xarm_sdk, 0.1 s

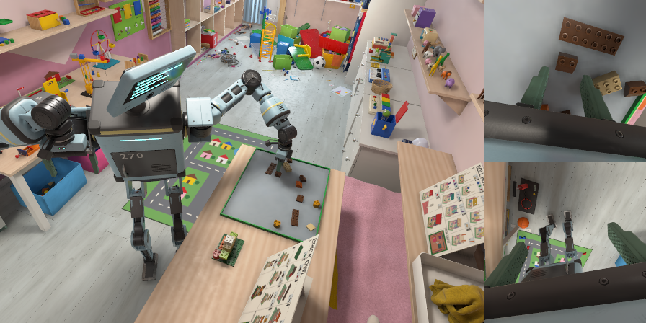R 399 -164 425, 0 0 -100, 0 -100 0, 110. L 68 657 73, 0 -1 -100, -83 55 0, 44. Base. Camera 1150 167 1081, -73 19 -65, 19 98 8
right.set_servo_cartesian([399.3, -163.8, 425.3, -179.9, -0.1, 0.0])
right.set_gripper_position(850)
left.set_servo_cartesian([67.7, 656.7, 72.6, -179.9, -0.4, -123.5])
left.set_gripper_position(337)
base.move(0.0, 0.0, 0.0)

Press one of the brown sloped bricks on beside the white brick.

right.set_servo_cartesian([399.6, -163.9, 425.4, -179.9, -0.1, 0.0])
left.set_servo_cartesian([66.3, 658.0, 69.6, -180.2, -0.5, -124.0])
base.move(0.3, 0.0, 0.0)
